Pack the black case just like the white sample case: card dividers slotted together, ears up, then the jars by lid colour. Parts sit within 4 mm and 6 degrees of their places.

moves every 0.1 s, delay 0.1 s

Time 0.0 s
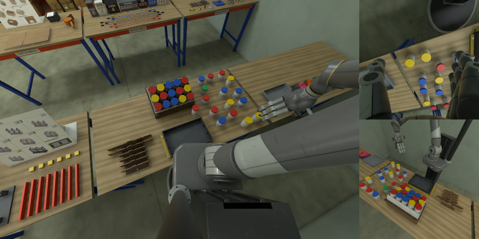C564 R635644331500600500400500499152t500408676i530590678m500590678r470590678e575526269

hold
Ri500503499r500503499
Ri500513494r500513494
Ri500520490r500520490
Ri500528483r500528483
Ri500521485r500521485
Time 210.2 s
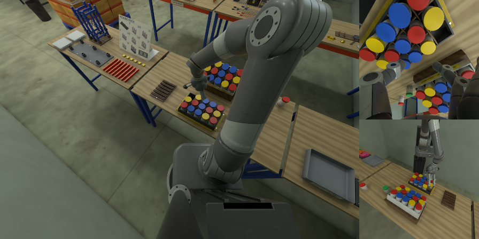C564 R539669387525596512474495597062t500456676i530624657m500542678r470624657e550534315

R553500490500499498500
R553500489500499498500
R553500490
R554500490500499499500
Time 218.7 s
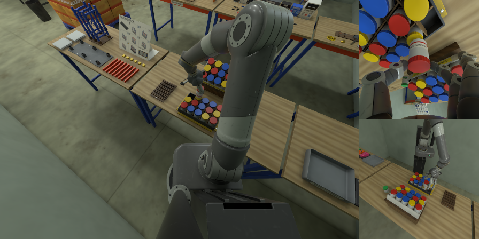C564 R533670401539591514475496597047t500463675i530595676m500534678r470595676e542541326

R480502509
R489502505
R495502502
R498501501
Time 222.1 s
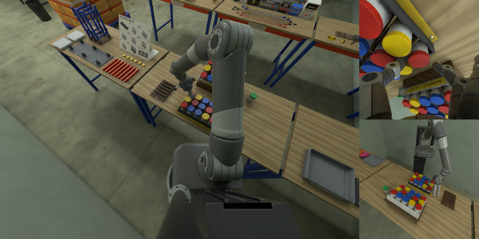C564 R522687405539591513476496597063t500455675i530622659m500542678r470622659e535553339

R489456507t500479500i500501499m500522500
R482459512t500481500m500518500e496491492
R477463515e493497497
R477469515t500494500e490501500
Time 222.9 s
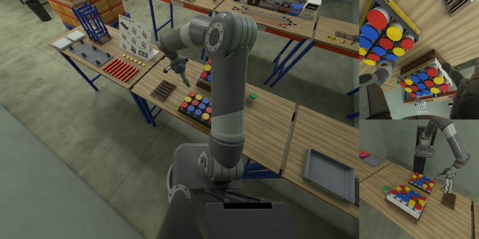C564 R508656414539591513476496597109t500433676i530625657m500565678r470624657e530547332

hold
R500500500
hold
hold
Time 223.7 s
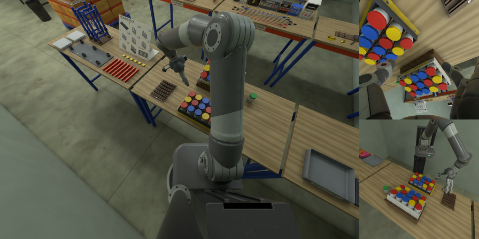C564 R507655415539591513476496597109t500432676i530625657m500565678r470624657e530547333

hold
hold
hold
hold
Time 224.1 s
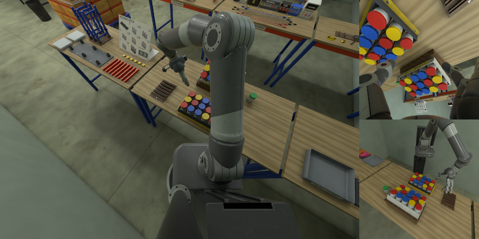C564 R507655415539591513476496597109t500432676i530625657m500565678r470624657e530547333

done
